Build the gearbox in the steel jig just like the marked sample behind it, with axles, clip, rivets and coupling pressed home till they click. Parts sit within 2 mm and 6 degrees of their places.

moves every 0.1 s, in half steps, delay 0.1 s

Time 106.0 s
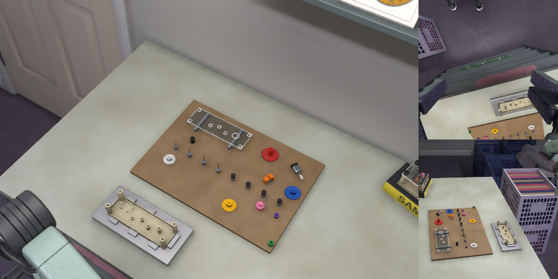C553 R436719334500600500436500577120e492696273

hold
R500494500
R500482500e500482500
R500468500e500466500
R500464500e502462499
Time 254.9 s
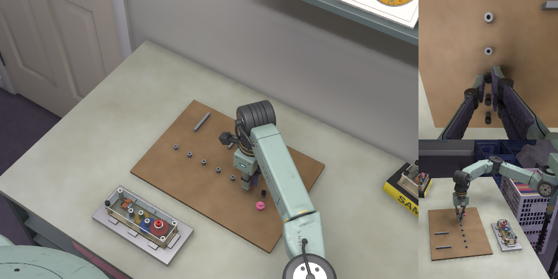C553 R526773426500600500555500584010e546723338

hold
hold
R500488500
R500468500
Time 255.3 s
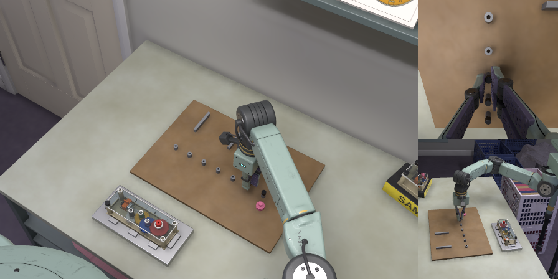C553 R526772425500600500555500584009e546723338

R497444497
R492428494
R477424484e489434491
R454430469e490432480
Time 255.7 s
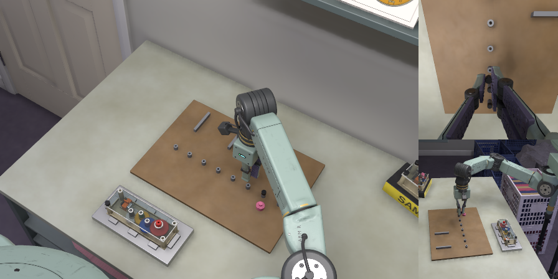C553 R525760425500600500555500584009e545717338

R435448454e495452474
R422474445
R417490440
R416498438
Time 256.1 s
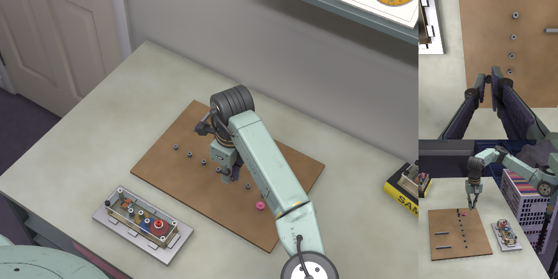C553 R511751414501600501555499584009e544706332

R417500440
R417502442
R422506445
R428510449e501508504
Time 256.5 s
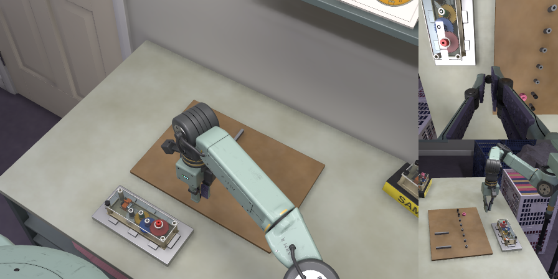C553 R493751402501600501555499584009e544703328

R443518460e503518510
R457530471
R472536481
R487534491
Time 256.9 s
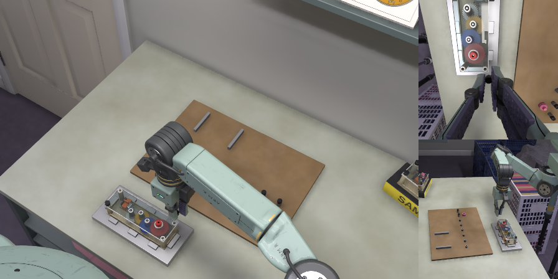C553 R482756394500600500555500584009e544705329

R498524499
R500512500
R500504500
hold
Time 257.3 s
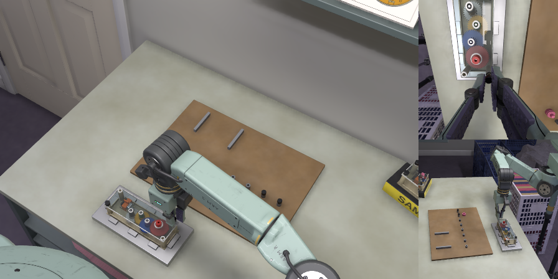C553 R481760393500600500555500584009e545707329

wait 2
R502502499
hold
R502506499
R502510499
R500512500
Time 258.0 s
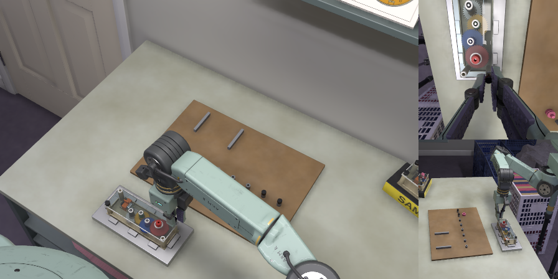C553 R481761393500600500555500584009e545707329

R500512500
hold
hold
hold
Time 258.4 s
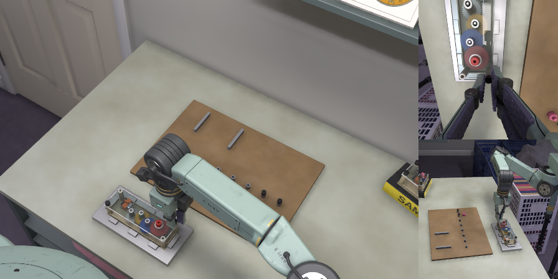C553 R481763393500600500555500584009e545709329

hold
R500508500
R500514500
R500518500
R502522499
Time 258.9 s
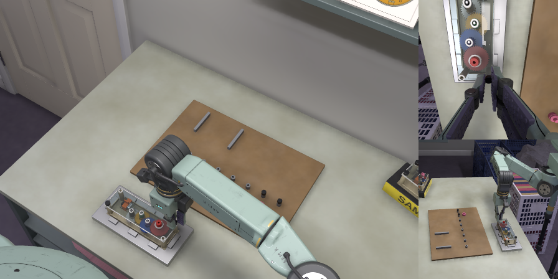C553 R481763393500600500555500584009e545709329

R502520499
hold
R502512499
R502504499
R502498499
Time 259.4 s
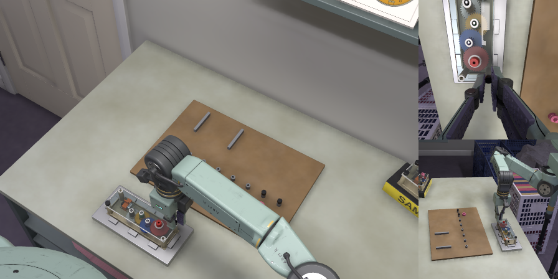C553 R481764393500600501555500584009e545709329

R502494499
hold
hold
hold
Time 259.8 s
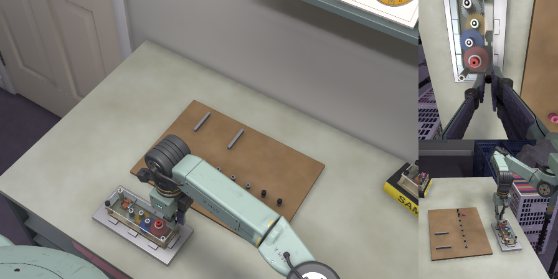C553 R481763393500600500555500584009e545709329

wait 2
R502498499
R502500499499500498510
R502500501499500498507
hold
R500500500
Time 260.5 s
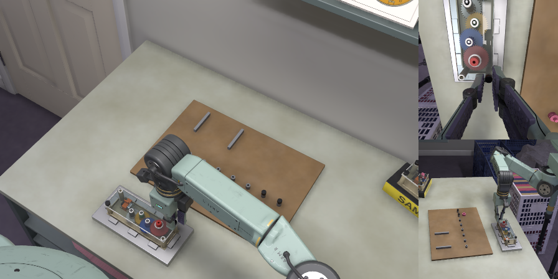C553 R482763393500600500555500584016e545708329

R500496500500500500504
R502478501
R510460506
R538462518500498500500
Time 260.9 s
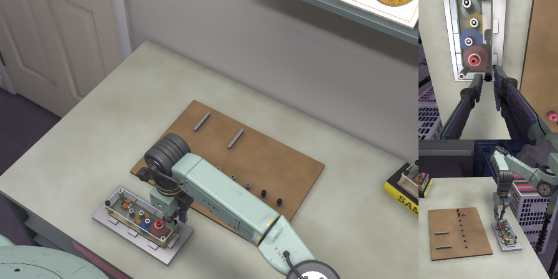C553 R482761393500600500555500584020e545708329

R567474531
R588492540500498500500
R593504545500496500500
R598510547
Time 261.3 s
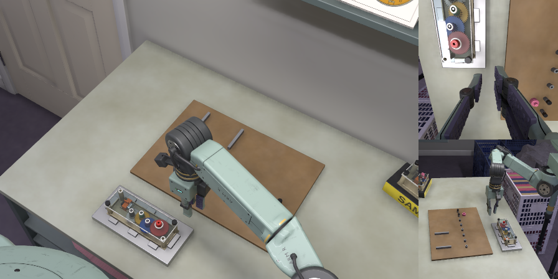C553 R494756399500600500554500584020e546708326

R601510549502496499500
R598512547
R598514546501496498500
R588518542499496498500
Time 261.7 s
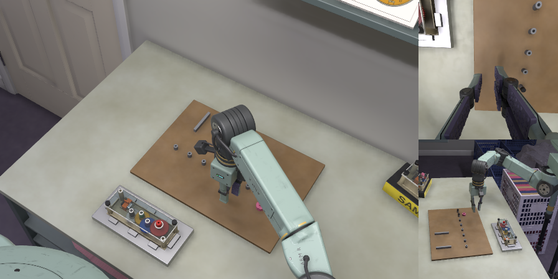C553 R515758409499600500551500586020e547713326

R577520537499496498500
R563528532
R546534525501498498500
R529538515501496498500
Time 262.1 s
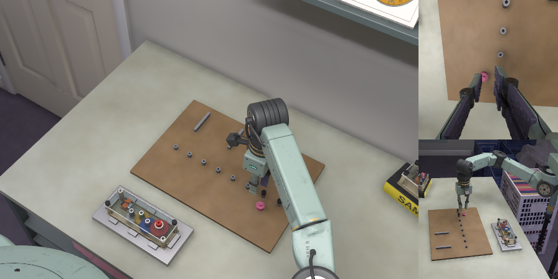C553 R532762417499600499549501587020e547716330

R514534506
R505520503
R501506502
hold
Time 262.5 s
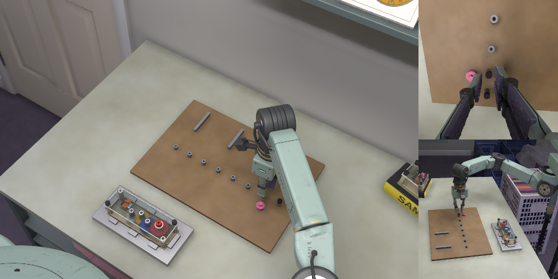C553 R536768419500600500548500588020e547719330

hold
hold
R500504500
R500508500
R500510500
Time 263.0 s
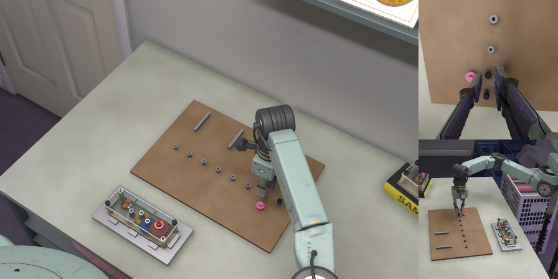C553 R536769419500600500548500588020e547719330

R500512500
R500514500
R500514500
hold
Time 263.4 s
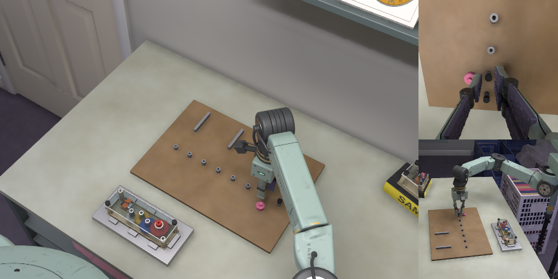C553 R536771419500600500548500588020e547720330

hold
R500500500
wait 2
R500500500500500500480
hold
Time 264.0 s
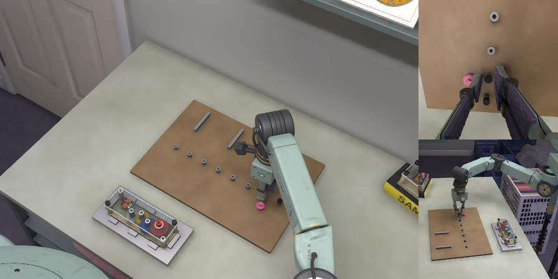C553 R536772419500600500548500588020e548721330

hold
hold
hold
hold
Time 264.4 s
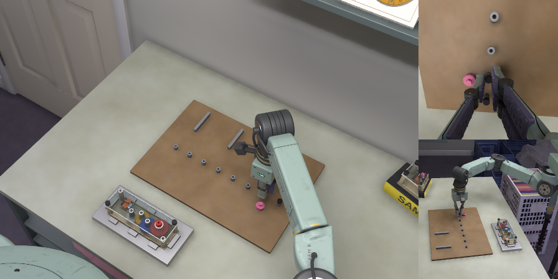C553 R536772419500600500548500588010e548721330

hold
hold
R500488500
R498464501
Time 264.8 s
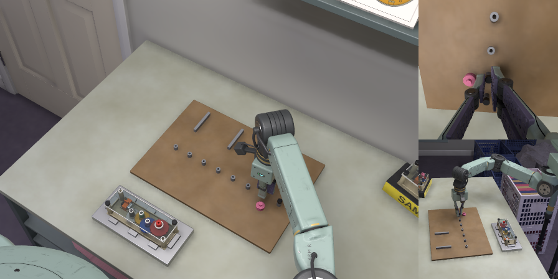C553 R536772419500600500548500588009e548721330

R494438500
R485420500
R462418498500502500500
R431434496
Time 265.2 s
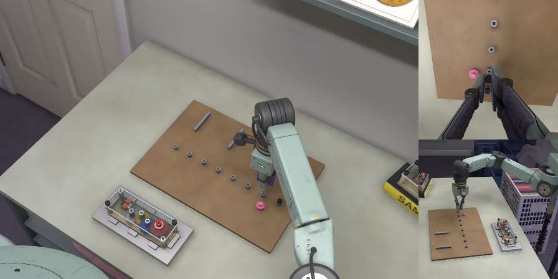C553 R534761419500600500548500588009e546715331

R406458497500502500500
R393480496
R389494496499504502500
R388500494
